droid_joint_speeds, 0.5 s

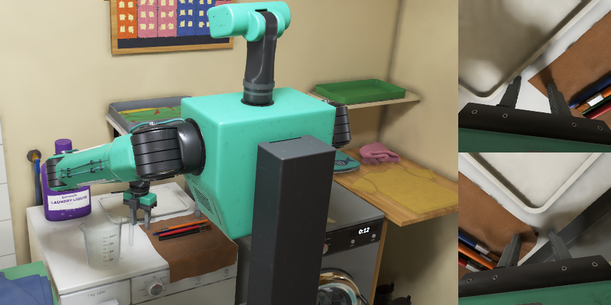R joints 68 27 -100 78 74 -66 4, 613 -140 13, -1 2 -100, 78 -62 -2, 47. L joints 64 22 -94 76 70 -71 4, 611 93 13, -1 -1 -100, -81 -58 1, 45. Torso joints 803. Base. Camera -1005 691 991, 80 -47 -38, -49 -87 5

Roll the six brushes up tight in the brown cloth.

[0.00, 0.00, -0.01, 0.04, -0.03, 0.00, 0.05, 0.74, 0.00, -0.01, 0.00, 0.03, -0.01, -0.01, 0.03, 0.75, 0.000, 0.000, 0.000, 0.000]
